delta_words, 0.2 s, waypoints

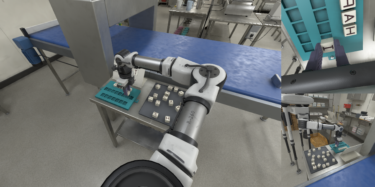R -81 503 505, 0 100 1, 43 0 90, 25. Base. Head 2 46. Camera 559, 0 72 70, 100 0 0

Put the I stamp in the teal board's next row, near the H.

R down 3 cw 1 close 25 B500500500
